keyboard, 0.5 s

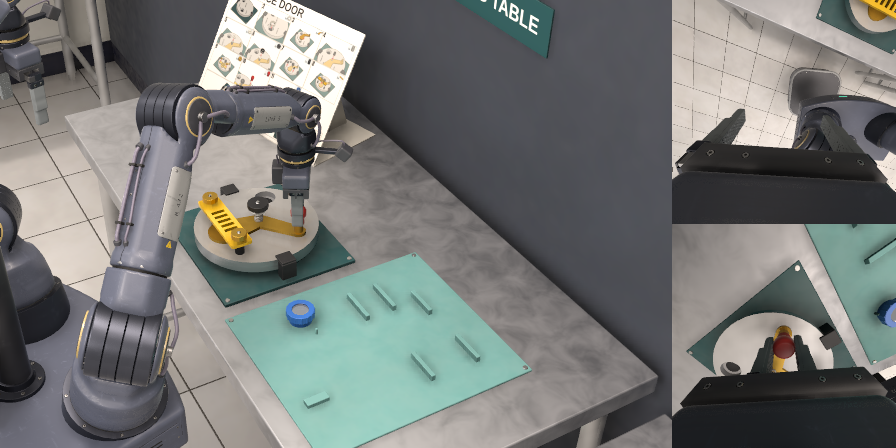R -63 1089 1484, 0 100 0, -2 0 -100, 28. L -538 863 1496, 0 100 0, 70 0 -72, 110. Base. Camera 1172, 0 60 80, 100 -1 0

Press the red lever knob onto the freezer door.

R> a1 f12 s1 x11 L> a1 s1
